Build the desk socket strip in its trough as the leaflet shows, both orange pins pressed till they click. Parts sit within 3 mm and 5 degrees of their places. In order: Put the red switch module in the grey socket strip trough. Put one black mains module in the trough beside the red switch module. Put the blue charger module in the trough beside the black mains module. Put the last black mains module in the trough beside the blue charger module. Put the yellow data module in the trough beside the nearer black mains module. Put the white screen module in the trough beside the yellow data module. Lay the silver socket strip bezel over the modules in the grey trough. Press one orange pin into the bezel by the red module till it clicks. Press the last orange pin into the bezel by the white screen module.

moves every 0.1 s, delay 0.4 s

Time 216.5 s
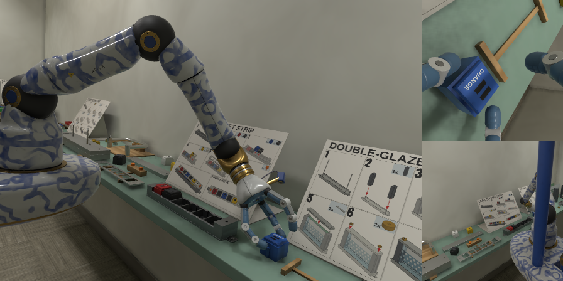C508 R547566395552564444458462418070t500457646i537521646m463522646e465465407

Rt500511500i490495500m509494500
Rt500503500i496498500m503498500
Rt500506499i492495498m508495498
Rt500509497i488493496m512493496
Rt500510498m512493497
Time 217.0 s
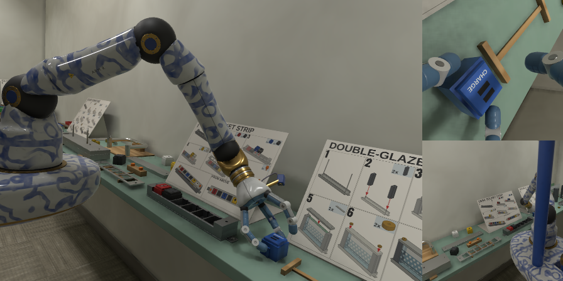C508 R547567395552564444458462418068t500458646i537521647m464521646e466465407

hold
Rt500508498i496498499m509491497
Ri498499500m509490497
Rt500508498
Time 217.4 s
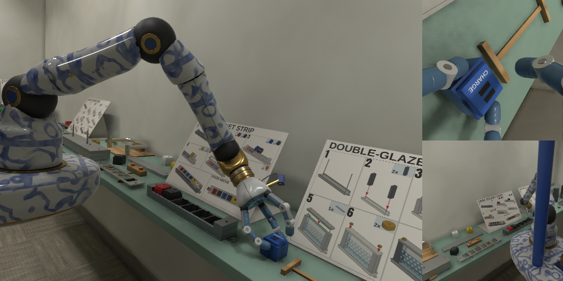C508 R547567395552564444458462418048t500466646i526515645m472517645e466465407

R500494500
R500483500m508489496
R497473502500497500500
R493468505500491500500e481471493
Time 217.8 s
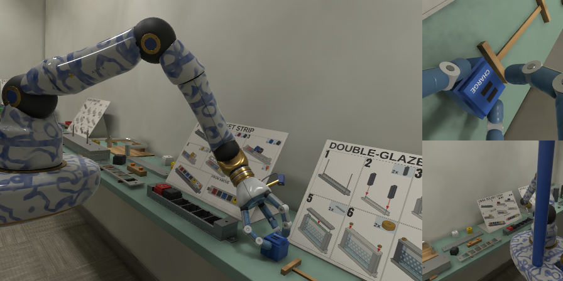C508 R547567395552564444458462418041t500468646i518511643m474519646e466465407

R490473507500486500500
R488484508500483500500
R487493509500482500500m508488496
R487496510500481500500
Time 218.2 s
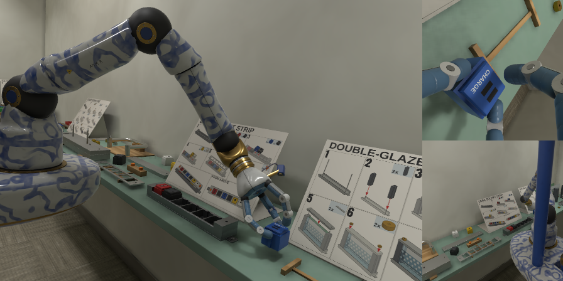C508 R546559396554564446461462416041t500468646i518511643m474518646e463460406

R487496510501481501500
R486496510501481501500
R486497510500481500500
R487497510500480500500e484493478
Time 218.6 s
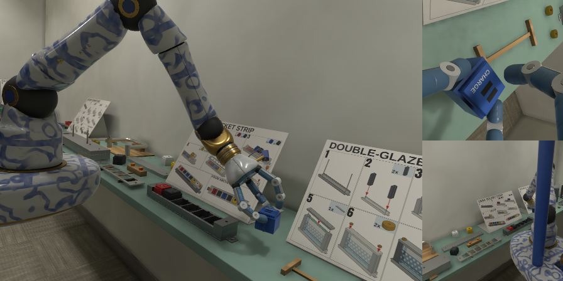C508 R541553400566564461483461409041t500468646i518511643m473518646e455450403

R487496510500480500500e483495475
R487495509501480500500
R488496510501480500500
R488497510501481500500
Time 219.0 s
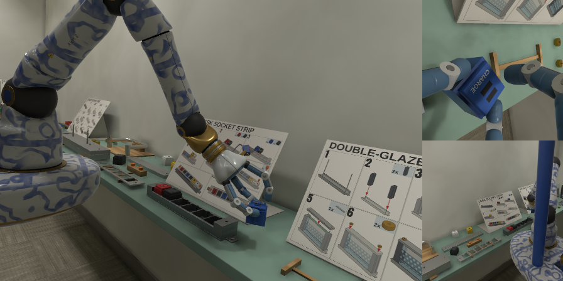C508 R535551405574564481509461408041t500468646i518511643m473518646e448444397

R488497510501481500500
R488496510500480500500m508487495
R489497509500480500500
R489497510501480500500
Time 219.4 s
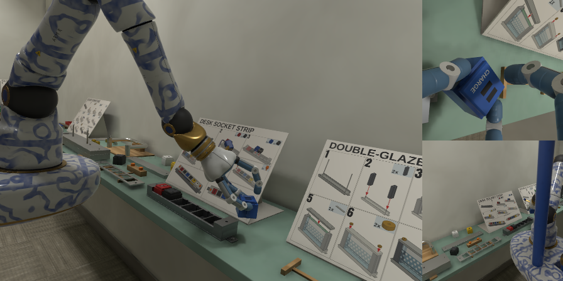C508 R530549410577564503535461415041t500468646i518511643m473518646e441442387

R489497510501480500500
R489497510501480500500
R489498510501480500500
R490498510501480500500
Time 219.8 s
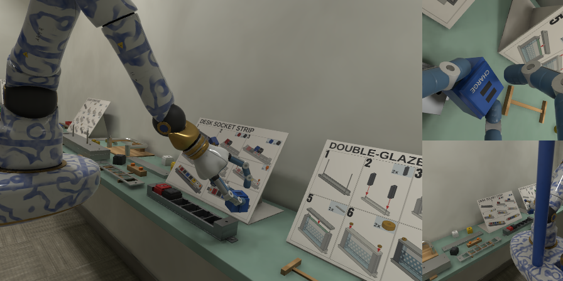C508 R524548415573565523558461428041t500468646i518511643m472517646e435444376

R490498510501480500500
R489498510501480500500
R490498509501480499500
R490499510501480500500
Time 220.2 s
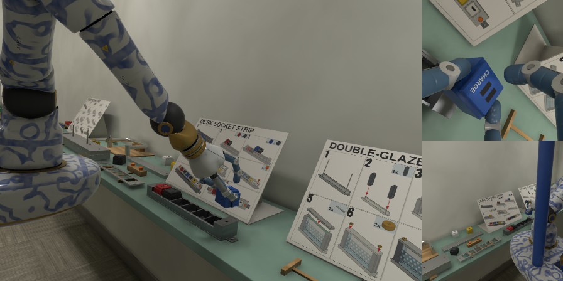C508 R519547420563565543576461447041t500468646i518511643m472517646e428451362

R490500511501481500500
R489500511501481500500
R489500511501480500500
R489501511501480500500
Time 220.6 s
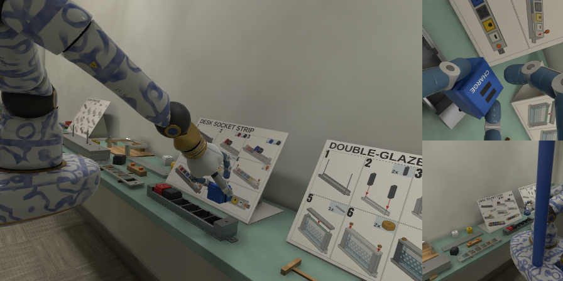C508 R513547424548565559588461471041t500468646i518511643m472517646e424464350

R490501511500480500500
R490501512500481500500
R489502512500481501500
R489502512500480501500
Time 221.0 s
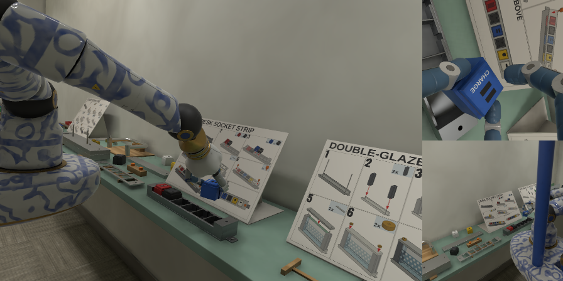C508 R508547429529564571592461497041t500468646i518511643m472517646e424476344

R489502511500480500500
R489502511500481500500
R489502512500481500500
R489502513500481501500
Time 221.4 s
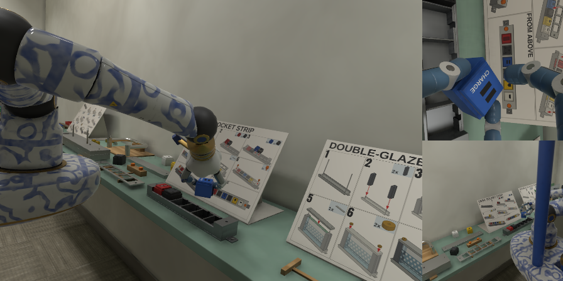C508 R502548434508564576590462523041t500468646i518511643m472517646e429485344

R489502512500481501500
R489501512500480500500
R489502512500480500500t500507498m510489495
R489502512500481500500e521509516
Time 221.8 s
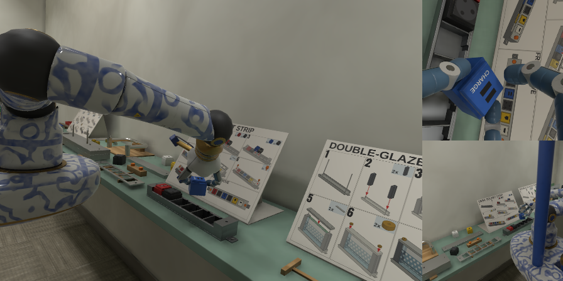C508 R497549438486564575579461547041t500468646i518511643m472517646e437489347

R490502512500481500500
R490502512500482500500
R491502511500485500500
R493501507500489500500
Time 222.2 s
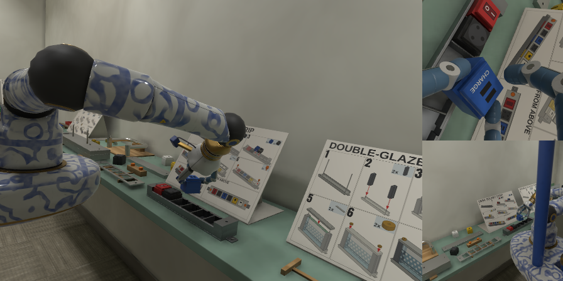C508 R491550443465564568563462568041t500468646i518511643m472517646e446492354

R495500504499493500500
R498500502499497500500
hold
hold
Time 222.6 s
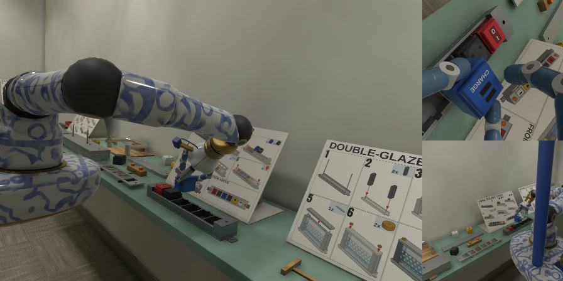C508 R486551447450564558544461581042t500467646i518511643m472517646e454495361

R500503499501500499500
R499507499502501498500
R498510499503501499500
R499511499502501499500
R500513499
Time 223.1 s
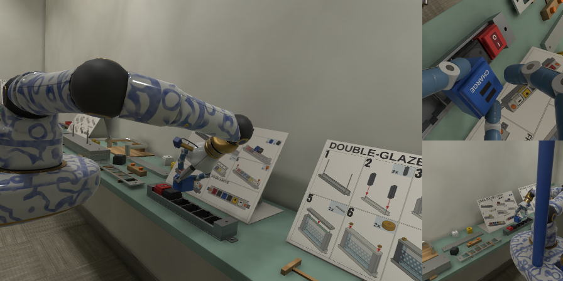C508 R486551448448564556541462583042t500467646i518511643m472517646e456495363

R499513500
R500512500e502510501
R500510500
R500507500
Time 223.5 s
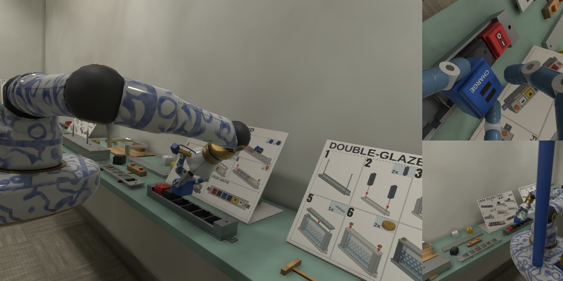C508 R485555448449564558541458581042t500467646i518511643m472517646e455498361

R500506500
R500507500
R500509500
R500510500
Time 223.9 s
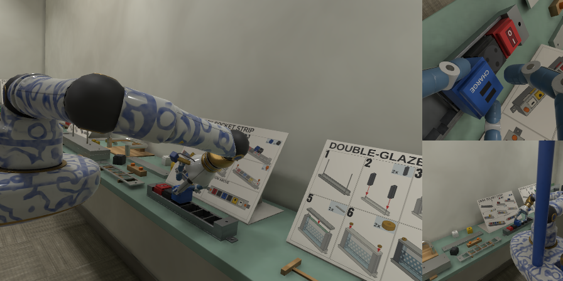C508 R485560448449564558541458581042t500467646i518511643m472517646e455501361

R500510500
R500506500
R500502500
hold
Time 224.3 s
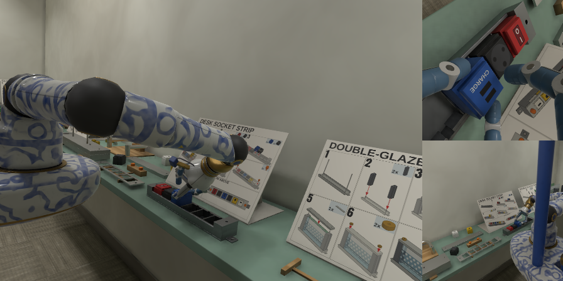C508 R485563448450564558541458581042t500467646i518511643m472517646e455503361

hold
Rt500505499m508492496
Rt500502500m503497499
Rt500499500m499500500
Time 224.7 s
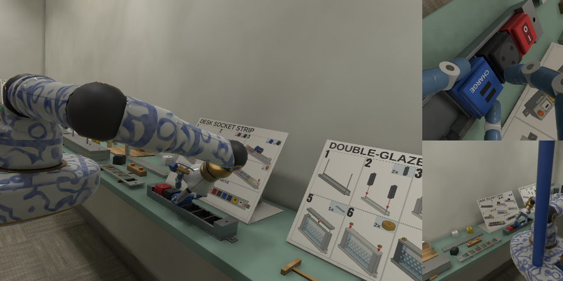C508 R485566448450564558541458581042t500467646i518511643m472517646e455504362

Ri501501500m498501500
Rt500499499i502501500m498501500
Rt500498500i503502500m498501500
Rt500494500i508504501m495502500
Rt500492500i514508502m494503500
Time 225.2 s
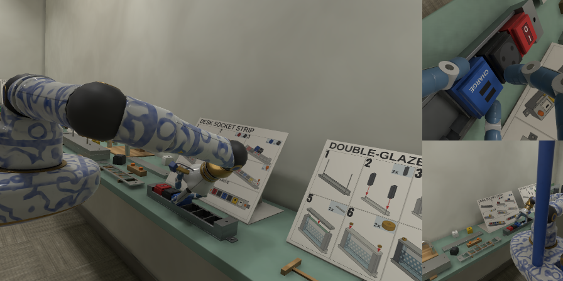C508 R485566448450564558541458581043t500466647i518511643m472517646e455504362

Rt500495500i513507503
Ri510505502
R500498500i505503501
R500489500i503502501
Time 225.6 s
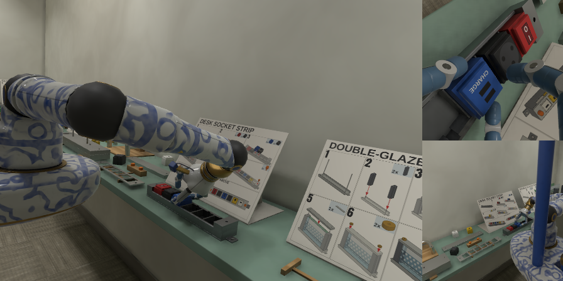C508 R485566448450564558541458581049t500463646i522513643m469518646e455504362

R499479501
R495470508499504499500e494484494
R490468517499509499500t500499500i501501500m499501500e490480491
R485478526498514499500
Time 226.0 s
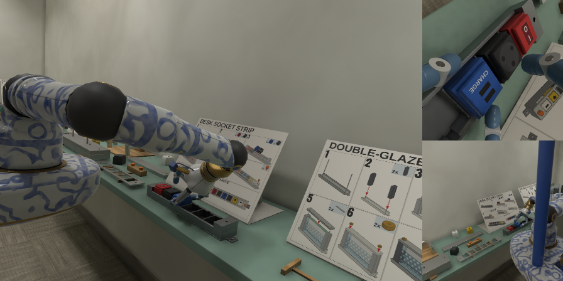C508 R485566448450564558541458581066t500458646i535520646m464521646e455504362

R482492533497516499500
R480498536496518498500
R480500536496519498500
R480500536497519499500
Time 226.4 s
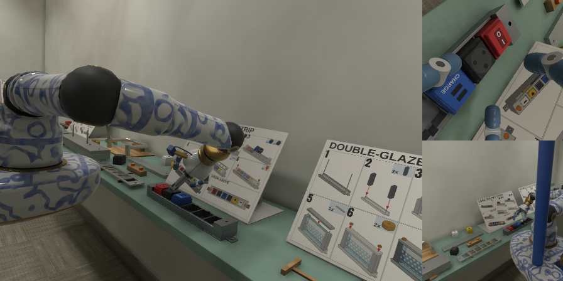C508 R483555451454565560546459579068t500458646i536521647m464521646e453497359

R480501536497519499500e501462517
R480501536496519499500
R479500536496519499500
R479500536496519500500
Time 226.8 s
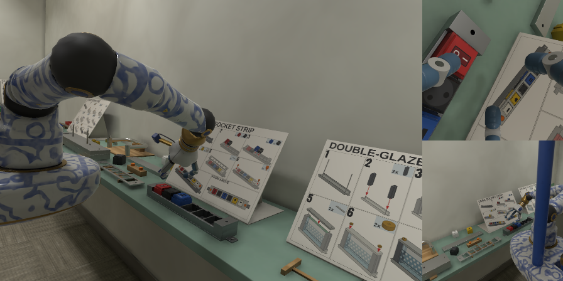C508 R475553466472570565563462568069t500457646i537522647m463522646e450485359

R479501536497519500500
R479501536497519500500
R480500536497519500500
R480498535498520499500
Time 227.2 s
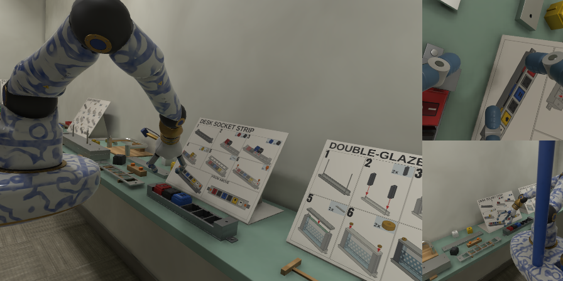C508 R467553481491574566579465550069t500457646i537522647m463522646e452464373

R479498535498520499500
R478498534499520499500
R478498533499519499500
R476499533500519499500
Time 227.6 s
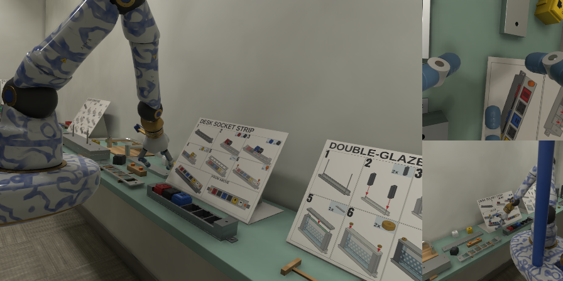C508 R458554496507577563590468529069t500457646i537522647m463522646e445439410

R474500534500520499500
R474500532501520499500
R472500531501519498500
R471500530501519498500
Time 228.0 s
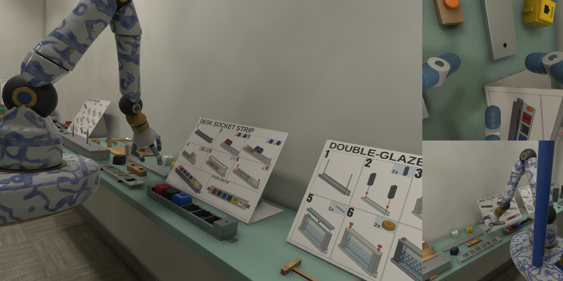C508 R448554510524578557595468503069t500457646i537522647m463522646e428431439

R470501531502519498500
R470501530502519497500
R471501529502518496500
R470501528502518496500
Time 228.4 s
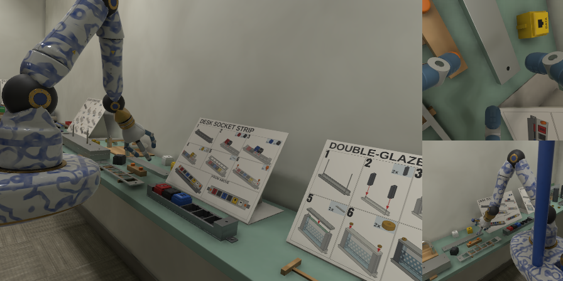C508 R437554524540577550592468476070t500457646i537522647m463522646e413432456

R470501528502518496500
R470501528502518496500
R470501529502518496500
R470501529502518496500
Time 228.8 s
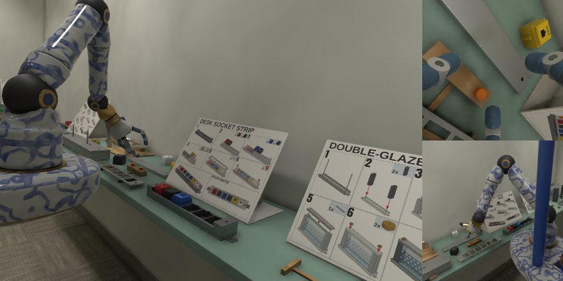C508 R425554536555574539580466451070t500457646i537522647m463522646e403438469

R470501529502518496500
R472501528502517495500
R474501526502516495500
R480500520501512497500
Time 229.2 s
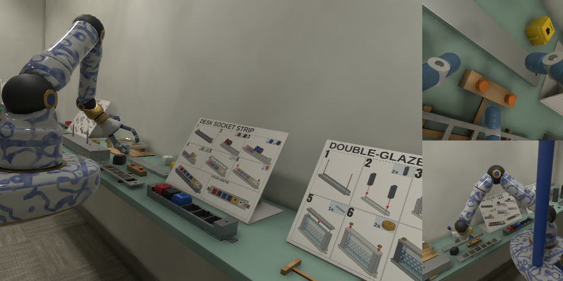C508 R412554547567570524562464431070t500457646i537522647m463522646e394450482

R487500514501508498500
R494499507
R498500503501501499500
hold
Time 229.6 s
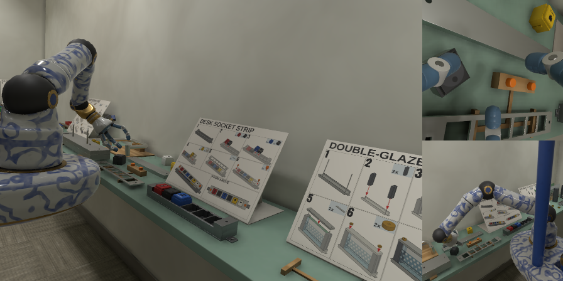C508 R400555558575566506540462416070t500457646i537522647m463522646e383468493

hold
hold
hold
R505506499500503500500
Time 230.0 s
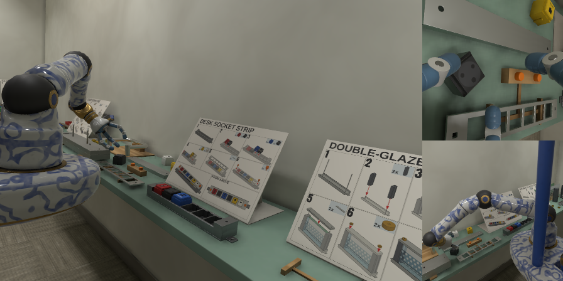C508 R396555561576564500532462413070t500457646i537522647m463522646e379476496

R509513498500507500500
R511520498500507500500
R509523499
R506522499500501500500
R504518499
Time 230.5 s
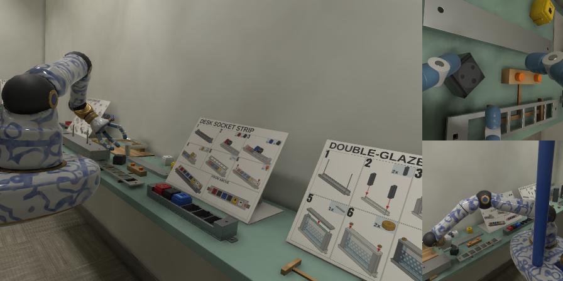C508 R397555561577564499531462413070t500457646i537522647m463522646e379477496

R502510500
hold
hold
hold
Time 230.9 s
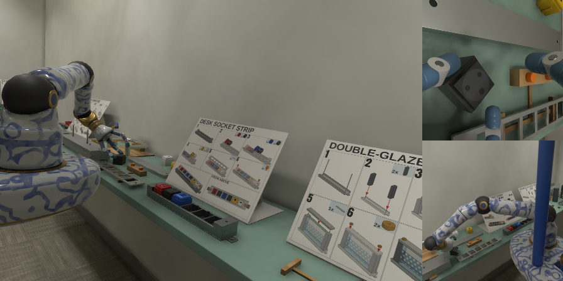C508 R400565560576564494525462411070t500457646i537522647m463522646e380484499

hold
Rt500502500i498498500m502499500
Rt500508500i493496500m507496500
Rt500502500i499499500m501499500
Rt500504500i494497499m506496499
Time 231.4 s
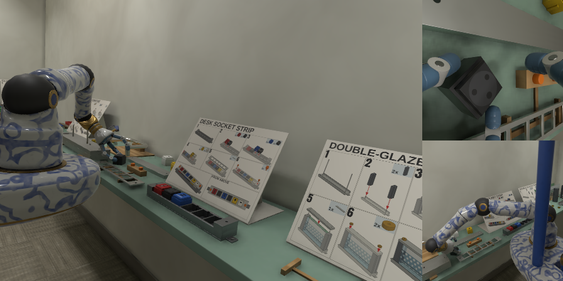C508 R401567560576564494525462411070t500457646i537522647m463522646e380486499

Ri498499500m501499500
Rt500504500i496498500m504498500
Rt500504501i496498501m503498501
Rt500504500i496498500m503498500
Rt500501500
